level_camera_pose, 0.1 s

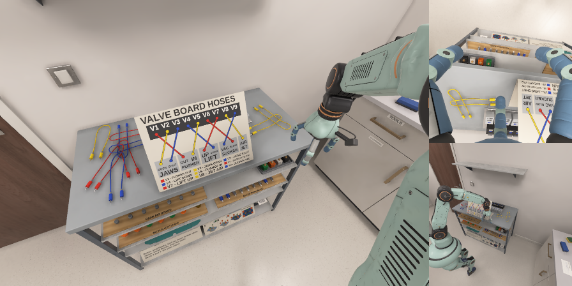R 318 475 411, -1 100 0, -100 -1 -2, 109, tips 0 -64 147, 53 31 147, -53 31 147. Base. Camera 1524, 0 74 68, 100 0 0
R579619353499600500400499498109t500500500i500500500m500500500 B500500500

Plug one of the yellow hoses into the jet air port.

R583622354500600501400500499091t500507500i490494500m510494500
